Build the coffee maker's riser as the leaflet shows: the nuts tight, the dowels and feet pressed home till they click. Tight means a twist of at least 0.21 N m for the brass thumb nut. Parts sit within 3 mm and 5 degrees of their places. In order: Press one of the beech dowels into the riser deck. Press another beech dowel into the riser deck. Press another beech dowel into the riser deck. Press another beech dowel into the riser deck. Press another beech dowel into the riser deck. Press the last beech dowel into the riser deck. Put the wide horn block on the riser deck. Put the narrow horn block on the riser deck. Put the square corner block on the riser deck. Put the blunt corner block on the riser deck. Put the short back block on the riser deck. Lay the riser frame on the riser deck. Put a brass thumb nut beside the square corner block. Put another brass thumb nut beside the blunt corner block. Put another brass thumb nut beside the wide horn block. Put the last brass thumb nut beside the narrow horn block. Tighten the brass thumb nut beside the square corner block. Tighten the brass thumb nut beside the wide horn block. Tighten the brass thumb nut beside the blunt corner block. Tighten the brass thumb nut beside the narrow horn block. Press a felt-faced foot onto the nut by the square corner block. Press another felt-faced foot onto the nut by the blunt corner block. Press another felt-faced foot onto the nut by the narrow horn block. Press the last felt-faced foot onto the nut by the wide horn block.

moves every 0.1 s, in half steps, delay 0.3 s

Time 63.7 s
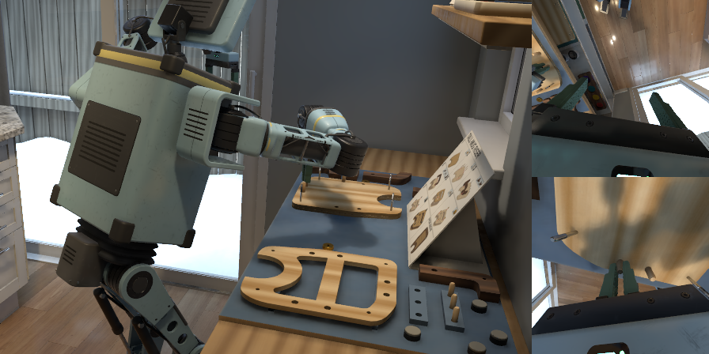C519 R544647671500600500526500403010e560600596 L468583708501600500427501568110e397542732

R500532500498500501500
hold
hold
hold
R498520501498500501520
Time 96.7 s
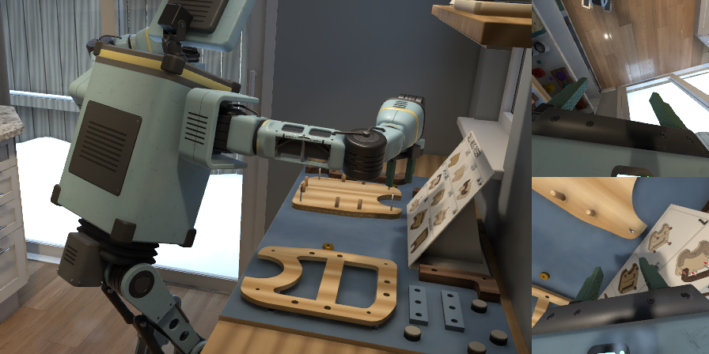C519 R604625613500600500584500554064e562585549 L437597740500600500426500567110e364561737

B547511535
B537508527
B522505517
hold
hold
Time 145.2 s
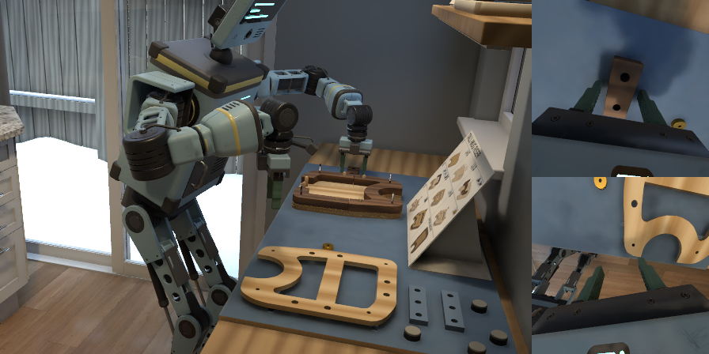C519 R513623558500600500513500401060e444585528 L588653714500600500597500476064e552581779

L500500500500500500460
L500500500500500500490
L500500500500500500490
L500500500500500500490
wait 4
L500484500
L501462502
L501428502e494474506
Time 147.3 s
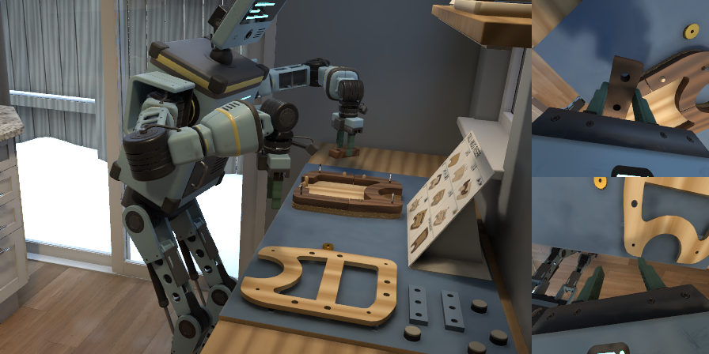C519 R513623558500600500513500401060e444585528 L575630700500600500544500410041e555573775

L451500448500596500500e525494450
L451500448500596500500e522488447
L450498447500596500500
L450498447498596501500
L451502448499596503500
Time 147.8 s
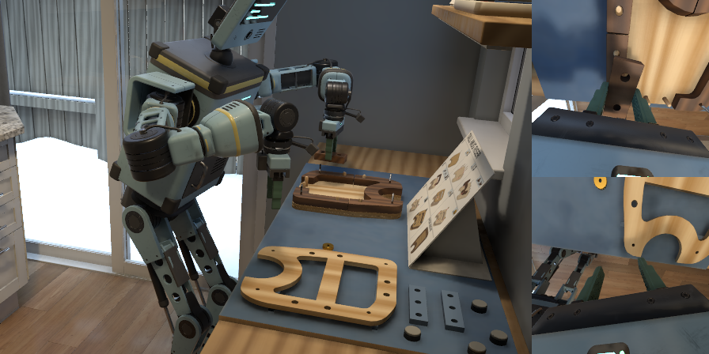C519 R513623558500600500513500401060e445586528 L562630686500600501456500410041e561571764

L453500447500596500500e518494437
L453502447500594500500e516496434
L456516455500584500500e513508441
L464532464498570501500e509518448
L480542480498540501500
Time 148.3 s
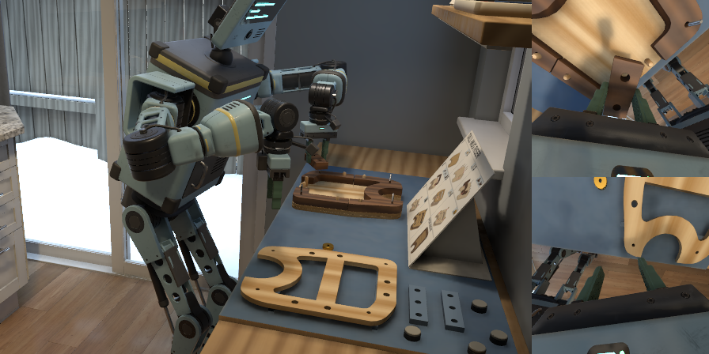C519 R513623558500600500513500401060e444585528 L549630672500600501402501479041e567570747

L494536492500514500500
L499522498
hold
hold
hold
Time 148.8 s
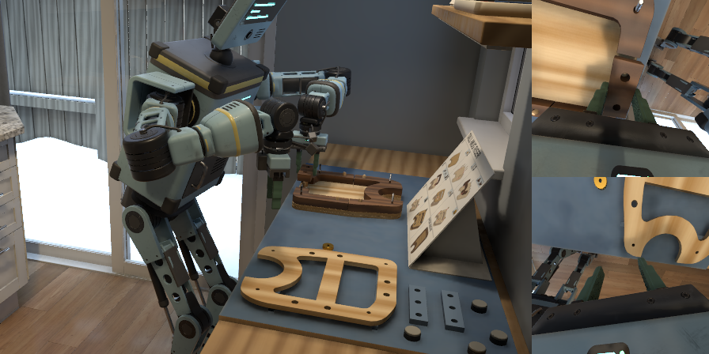C519 R513623558500600500513500401060e445586528 L542639665500600501402500522041e569575736

L499504503498498501500
L498510504
L498514504
L500514500
hold
L500502500
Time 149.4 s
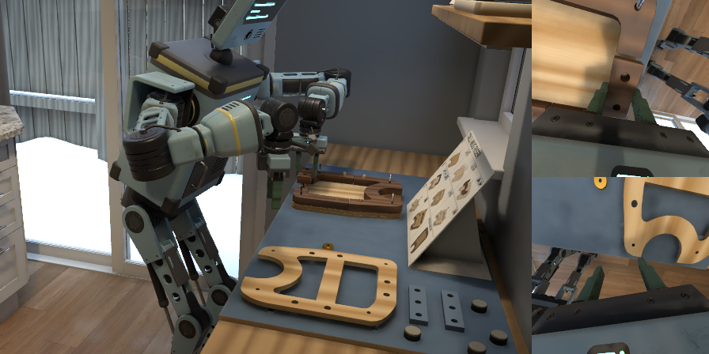C519 R513623558500600500513500401060e444586528 L542640665500600500402500521041e569576736

hold
L500500500
L500504500
L500516500
L500530500
L500534500
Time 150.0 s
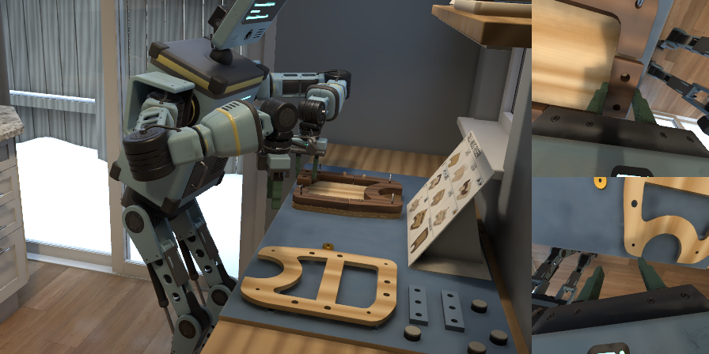C519 R513623558500600500513500401060e444586528 L542642665500600500402500521041e569577736

L500528500500500500519
hold
hold
hold
hold
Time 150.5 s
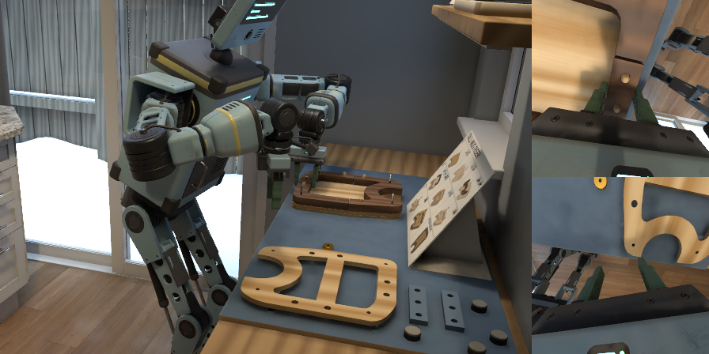C519 R513623558500600500513500401060e445586528 L542649665500600500402500521053e570581736

hold
R509502489500490500504 L500484500
R523506473500478500500 L500464500
R542512448500458500500 L503432501500498500500e497456507
R560516427500440500500 L508410509500494500500e493444519
R571518415500430500500 L530422538500476500500e487456557
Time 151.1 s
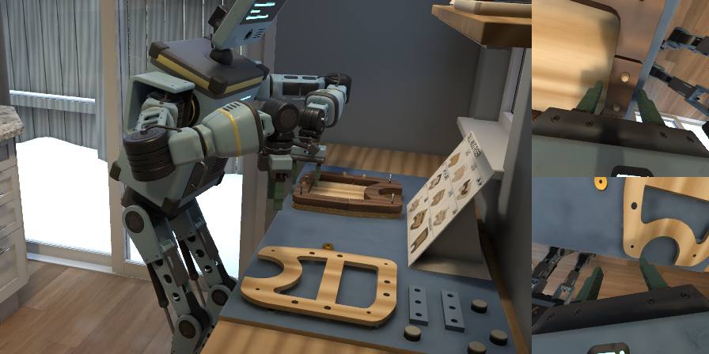C519 R514623556500600500518500402064e445586528 L542646665500600500402500521060e570581736

R576522411499426498500 L554450570501454502500e479478591
R576522411499426498500 L566472588501444502500e471494608
R573518411497426499500 L570480591500442500500e463500604
R569526416497430499500 L572484594502438499500e456502601
R561538426499438498500 L577484598502434499500
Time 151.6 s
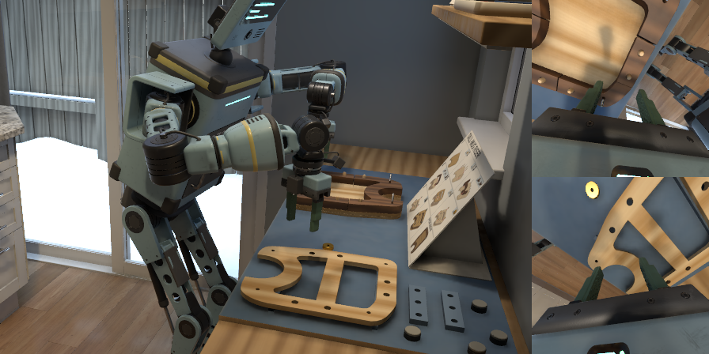C519 R531628535500600500570501429064e455588530 L550629676499600500400499497060e567571748

R542546448499456498500 L574486597502436499500
R521542474 L571486592502440499500
R506530491497496499500 L557488575502452499500
R499514498 L538492549500468500500
R500502500499500498500 L519494526500482500500
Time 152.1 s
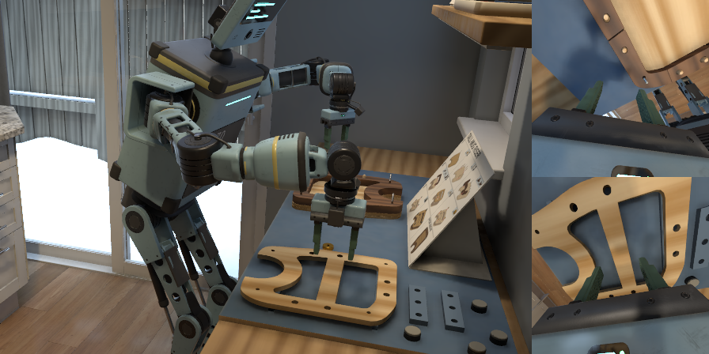C519 R546637517499600500596501474064e471589535 L570624702500600500419499442060e555572775

L508498509
L503500501
hold
hold
hold
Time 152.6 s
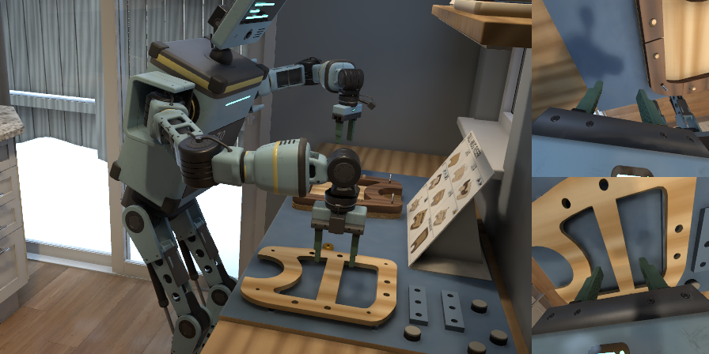C519 R546640517500600499597500474064e471590535 L577623711499600499434499425060e549574783

hold
L499500498
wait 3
R498514501
R497530502
R497548502
R497556502500498500500
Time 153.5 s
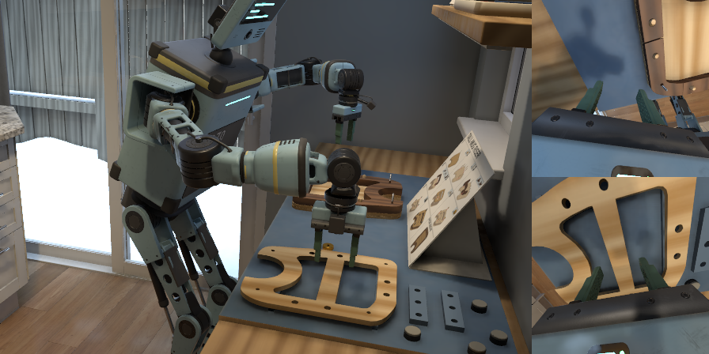C519 R546640517500600499597500474064e471590535 L577623711500600500433499425060e549574782

R497550502
R499536503
R501518502
R500506500
hold
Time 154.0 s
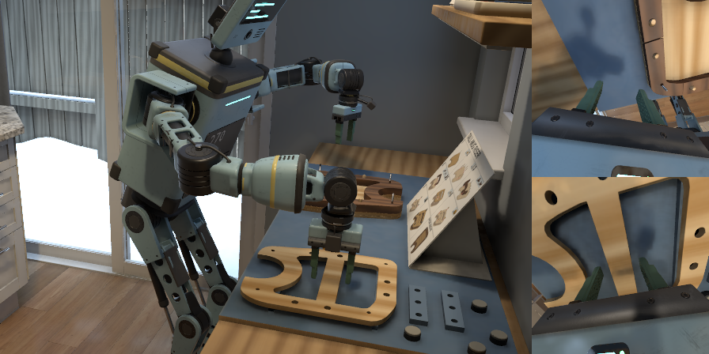C519 R545652517499600499597500475064e470595536 L577623711500600500433499425060e549574782

R500500500500500500460
R500500500500500500460
R500500500500500500460
R500500500500500500460
R500500500501500502490
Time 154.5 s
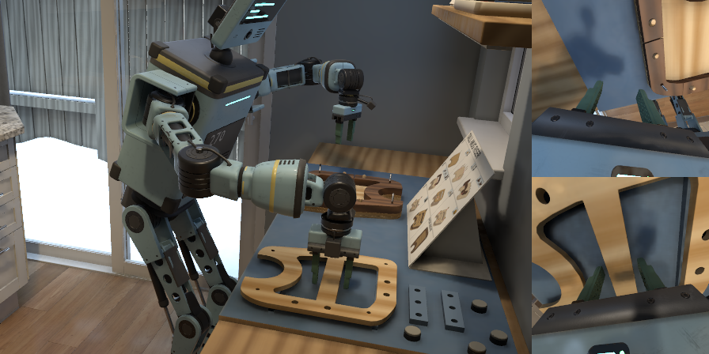C519 R545654517500600499597500475052e470596536 L577623711500600500433499425060e549574782

R500500500501500502490
R500500500500500500490
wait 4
R500484500
R500464500
R500428500500502500500
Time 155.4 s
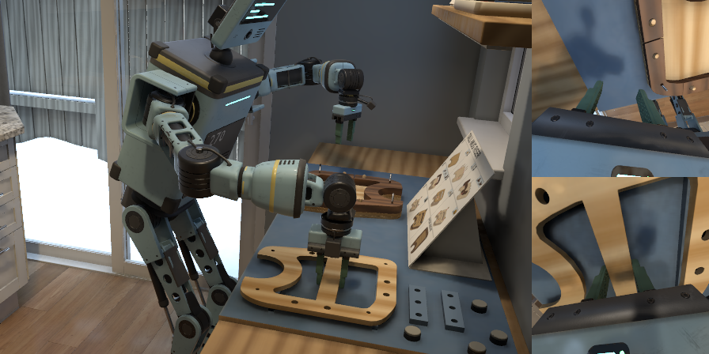C519 R545654517500600499597500475040e471596536 L577623711500600500433499425060e549574782

R501404512500508500500
R509412549500530500500
R516440590501556502500
R520472614501570502500
R521490618500574500500
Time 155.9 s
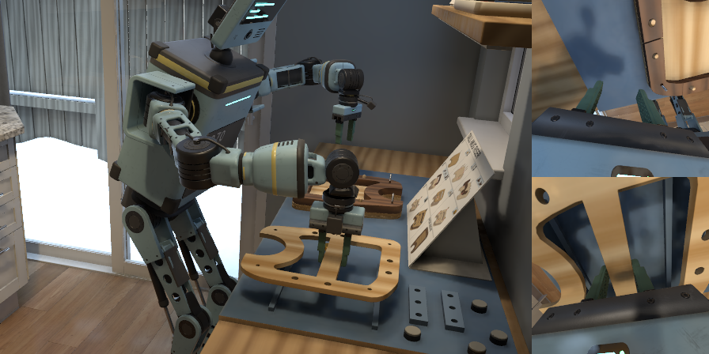C519 R545638519500600499595500469040e470591535 L577623711500600500433499425060e549574782

R520498621500574500500
R521500618503574501500
R523502622503574501500e544506526 L500500500
R522502624501576502500
R522498624500578500500
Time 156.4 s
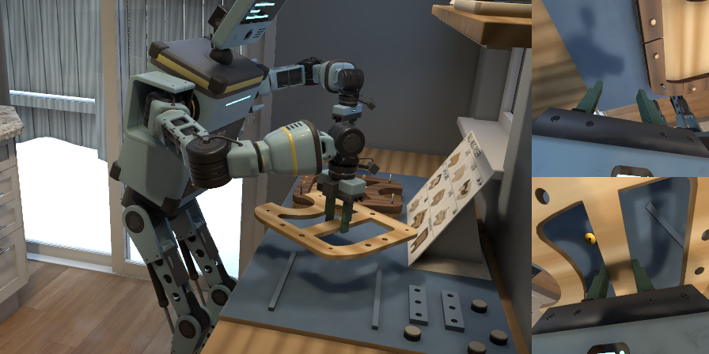C519 R551633550500600499555499416040e476591538 L577623711500600500433499425060e549574782

R521500625500580500500
R522498624500578500500
R523498629502580499500
R524498630502582499500e563486562
R524500630500584500500e563464566
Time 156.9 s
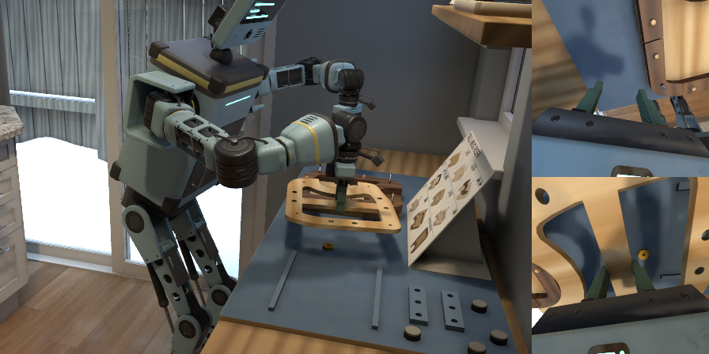C519 R558633583499600499483499401040e490593547 L577623711500600500433499425060e549574782

R525498628500584500500e564470578
R525498628500582500500
R523500629500582500500
R524498630502582499500
R522498624502580499500
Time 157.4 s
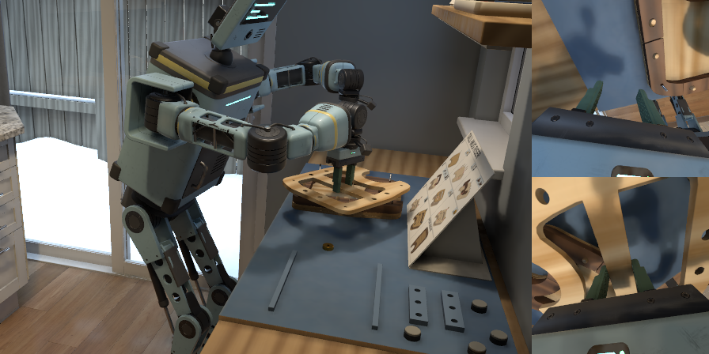C519 R565633619499600499418499443040e507590566 L577623711500600500433499425060e549574782

R522498617500574500500
R519504593500558500500
R509514554501534497500
R503518519501514497500
R501510502
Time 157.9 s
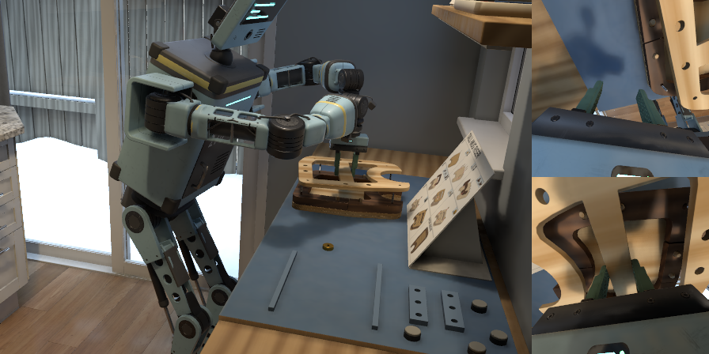C519 R571634652498600500401498513040e519589594 L577623711500600500433499425060e549574782

hold
R500498500500500500500
hold
R500502500
R500514500
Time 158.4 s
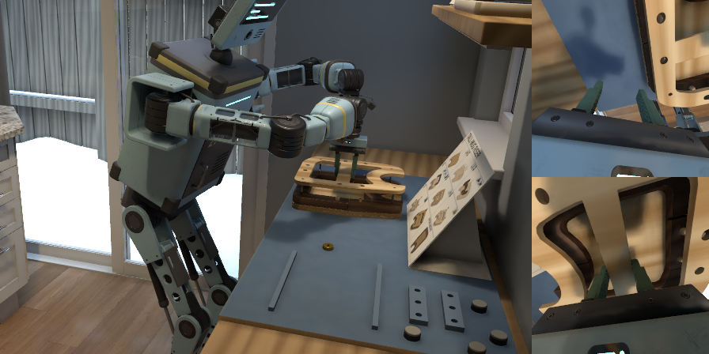C519 R572637657499600500403499523040e520591601 L577623711500600500433499425060e549574782

R500518500502502499500
hold
R500500500500500500500
hold
hold
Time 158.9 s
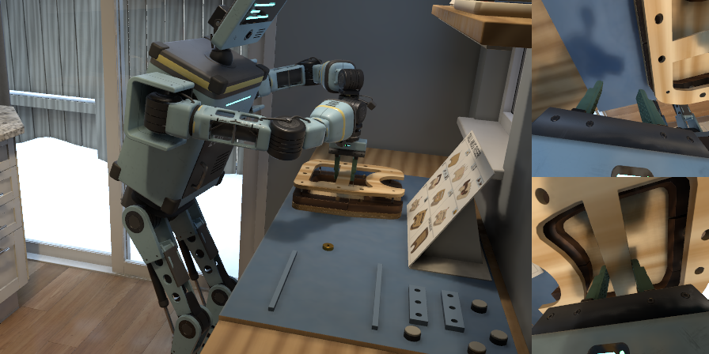C519 R572640657499600501403499524040e520592601 L577623711500600500433499425060e549574782

R499514498
R500528500
R500532500
R500526500500500500521
R500514500
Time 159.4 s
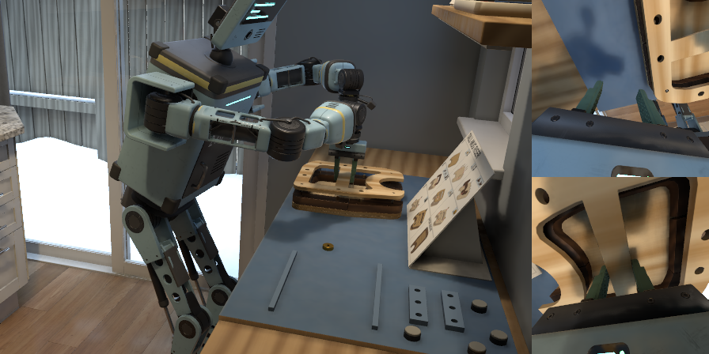C519 R572642657499600500403499524040e520593601 L577623711500600500433499425060e549574782

hold
R500498500
hold
hold
hold
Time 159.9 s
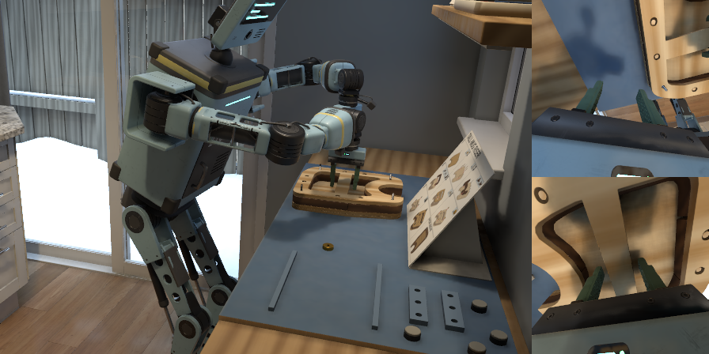C519 R572646657499600500403499524061e519596601 L577623711500600500433499425060e549574782

hold
hold
R499500498
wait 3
R500486500
R499466498500500500486
R497436492500498500500
R495418477500492500500
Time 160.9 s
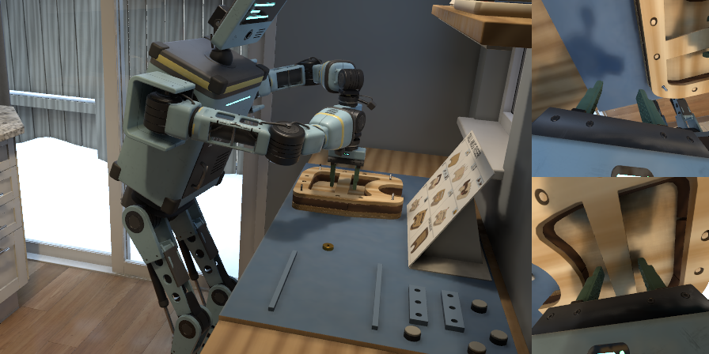C519 R572646657499600500403499524061e519596601 L577623711500600500433499425060e549574782

R484440436500480500500
R475476397500466500500
R471496373500460500500
R470502371498458501500e455490388
R469502374498458501500e449482394
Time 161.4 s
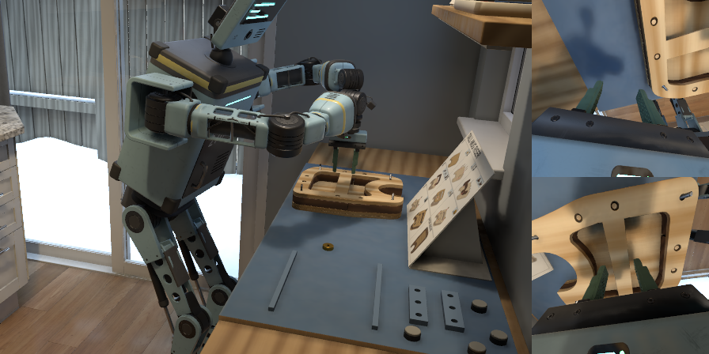C519 R569631647499600500401499513047e519588594 L577623712500600499433499425060e549574782

R470502376501460502500e442490402
R469504374501460502500
R469502374500458500500
R470504376498458501500
R470504376498460501500
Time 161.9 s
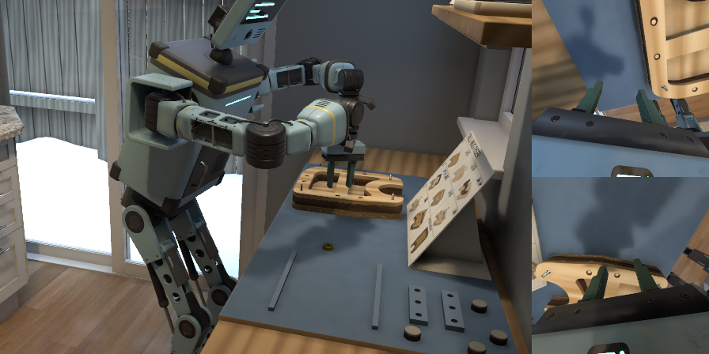C519 R561631612499600500403500475047e506587564 L577623711500600499433499425060e549574782

R470504376500460500500
R473512379500460500500
R480538405500468500500
R486562435500478500500
R493562468500488500500
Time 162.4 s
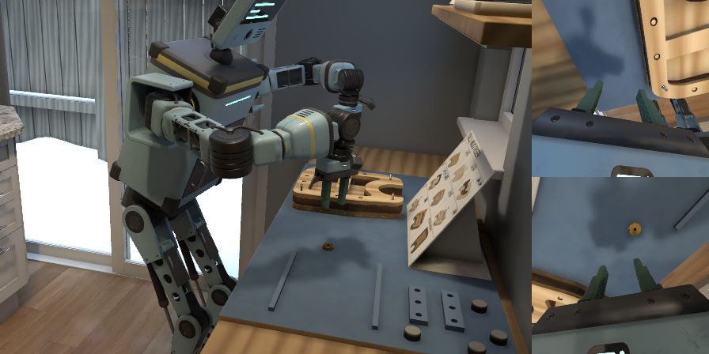C519 R552632578500600500420500440047e487587544 L577623711500600499433499425060e549574782

R498542489
R500520500
hold
hold
R500500500
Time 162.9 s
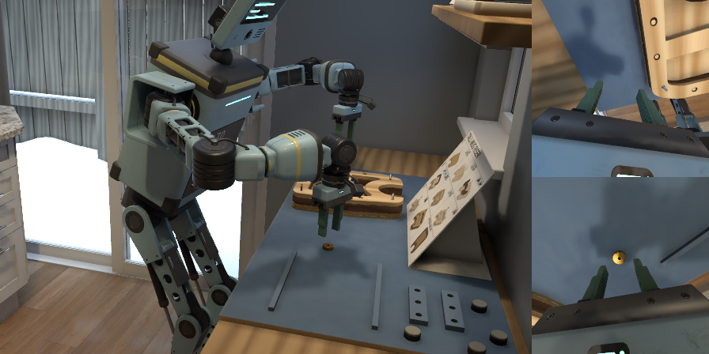C519 R549645566499600500429500429047e478592539 L577623711500600500433499425060e549574782

R500502500
R500510500
R500520500
R503532501
R503540501
R503538501
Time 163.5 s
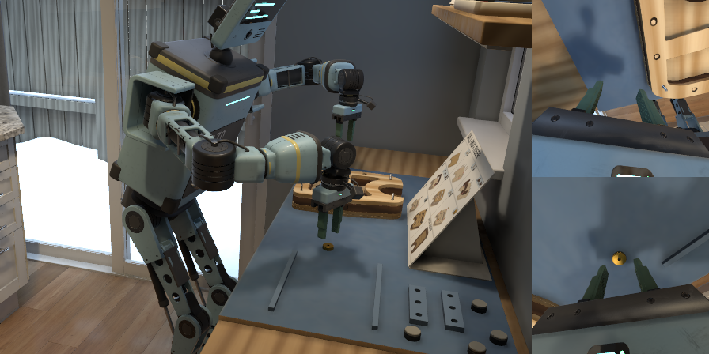C519 R549647566499600500429499429047e478593539 L577623711500600500433499425060e549574782

R503526501499500498500
R500512500
R498504501
hold
R500500500500500500460
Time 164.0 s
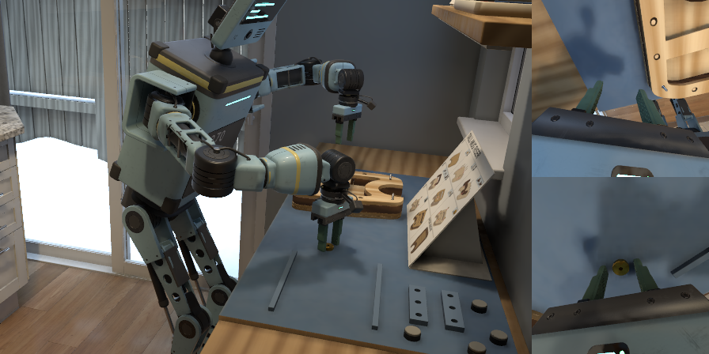C519 R550655566500600499429499429047e478597540 L577623711500600500433499425060e549574782

R500500500500500500460
R500500500500500500464
hold
hold
hold
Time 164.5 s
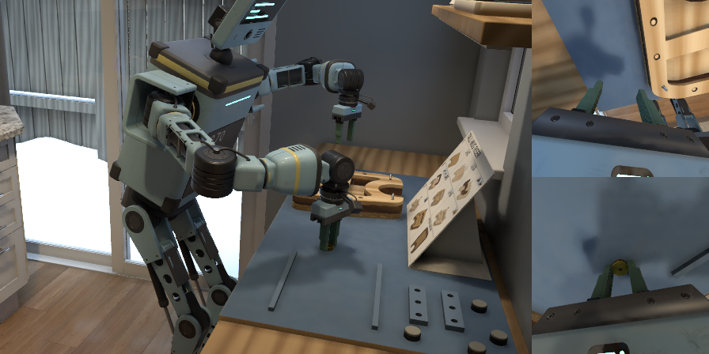C519 R550655566500600499429499429027e478597540 L577623711500600500433499425060e549574782

R500484500
R500460500
R499424503e504460495
R498400511
R489404548
R480428590
R475460618
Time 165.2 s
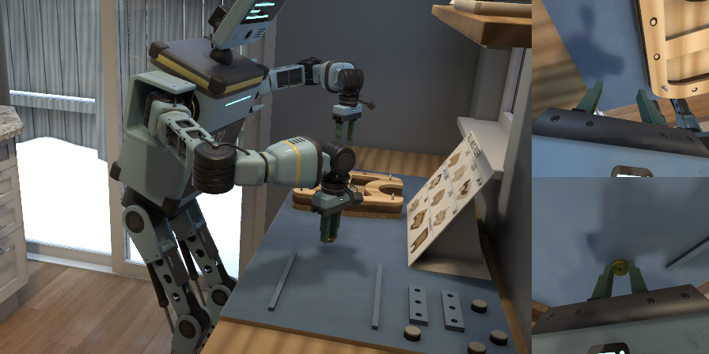C519 R550647566500600499429500429027e478593539 L577623711500600500433499425060e549574782

R474482630
R472492631499502503500
R471492634
R471492634
R470492633502500499500e564492563
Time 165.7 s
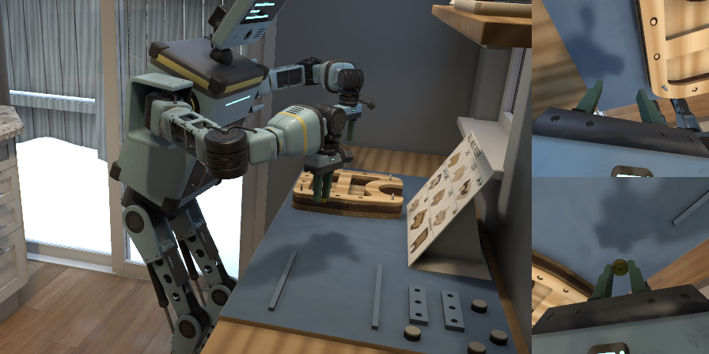C519 R545630591500600499429500429027e486587543 L577623711500600500433499425060e549574782

R473494626e560470566
R476496609500502500500e553466566
R484508573e535486549
R493518536
R498516511
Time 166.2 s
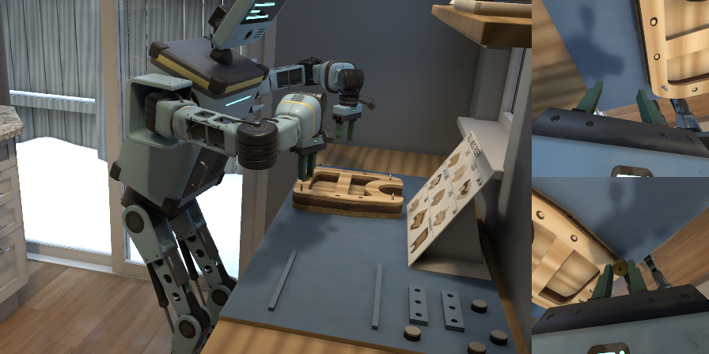C519 R538628627500600499429500430027e503584559 L577623711500600500433499425060e549574782

hold
hold
hold
R508512494502500499500
R512526489
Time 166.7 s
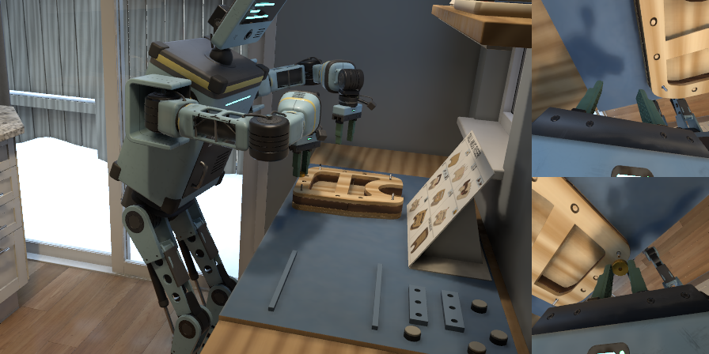C519 R536631637500600499428500431027e508583566 L577623711500600500433499425060e549574782

R509534492
R503536498502500499500
R500536500
R500528500
R500516500
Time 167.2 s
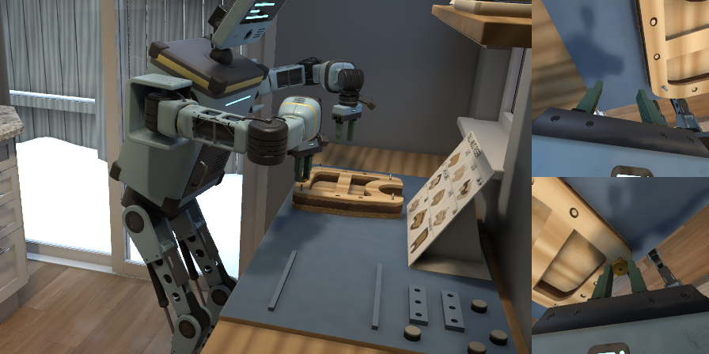C519 R537635636501600500428500431027e507586565 L577623711500600500433499425060e549574782

hold
hold
R501502502500500500517 L514504493500490500486
R501500502 L532506486500478500500
L556512472500462500500e529492461
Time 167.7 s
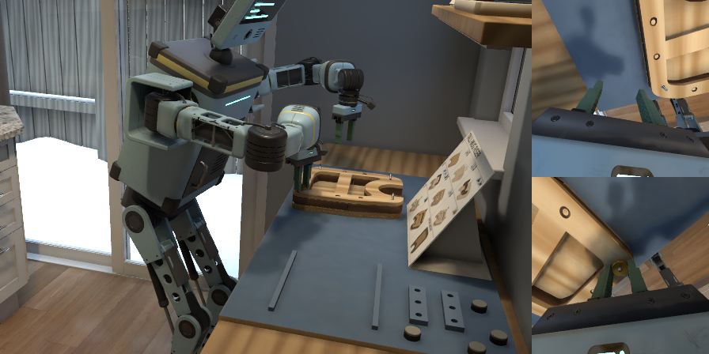C519 R537641636501600500428501431027e507589565 L577623711500600500433499425060e549574782

R502496499 L582516460500444500500e541486442
R501484497 L601520450502432499500
R498468494 L611522446502426499500
R491452472 L613528446500422500500
R482442444 L607534448499424498500e541510403
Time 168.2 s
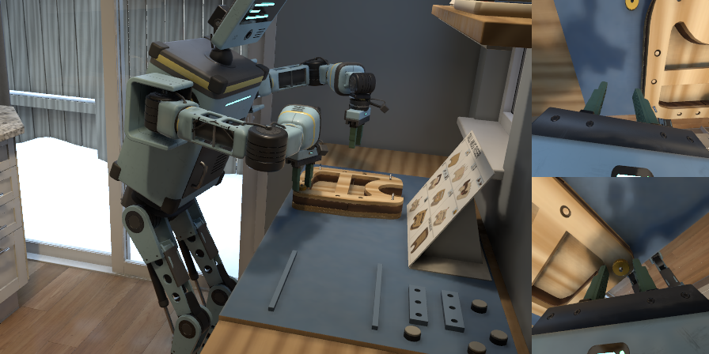C519 R537641636501600500428501431044e507589565 L589625706499600500457499410046e555572774

R471456409 L582556457501442497500e531518417
R463478386 L553572472501462497500
R460488375 L526566488500480500500
R461488377 L509542496
R461488380e390490432 L501522502
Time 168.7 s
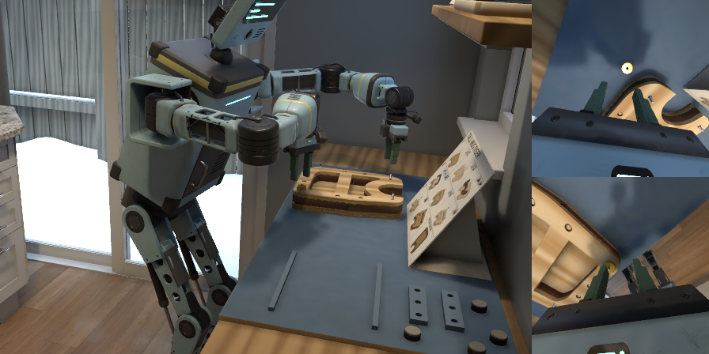C519 R534629624501600501428501431044e500583555 L616634693499600500521500402046e567575750

R461488377
R461488377 L500500500
R463490378499500503500
R466488383
R469490398
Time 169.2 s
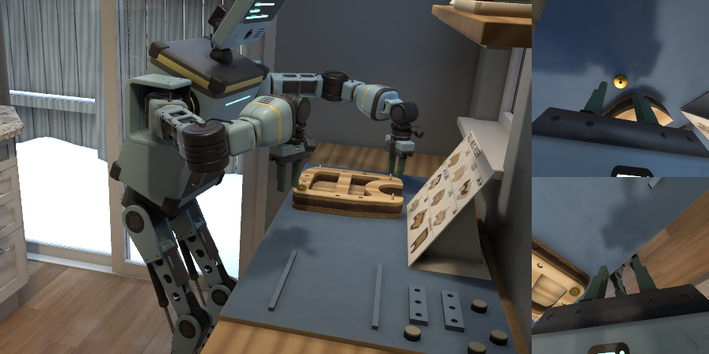C519 R523625590501600501428501431044e470582534 L620644691499600500529500404046e568580746

R479494428
R486496454
R493498478
hold
hold
